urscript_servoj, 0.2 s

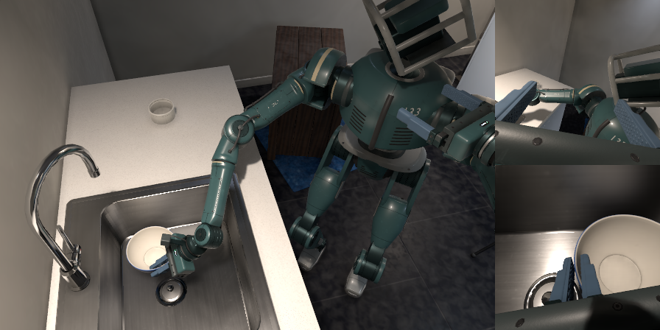R joints 81 24 -118 46 -135 54 89, 710 -386 804, 55 -56 -61, -62 -77 15, 11. L joints 85 29 -24 88 -35 83 -23, 342 91 1368, -44 -90 -7, -90 44 3, 110. Torso joints 346. Camera 986 100 1835, -55 -35 -76, -53 85 0
servoj([1.4139, 0.4208, -2.0543, 0.7978, -2.3539, 0.9476, 1.5537]) # right
rq_move(230) # right
servoj([1.4914, 0.5022, -0.4234, 1.5382, -0.6102, 1.4535, -0.4071]) # left
rq_move(0) # left
set_torso([0.346])

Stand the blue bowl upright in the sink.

servoj([1.4041, 0.4137, -2.0561, 0.7849, -2.3574, 0.9462, 1.5533]) # right
rq_move(254) # right
servoj([1.4909, 0.5031, -0.4227, 1.5394, -0.6097, 1.4533, -0.4068]) # left
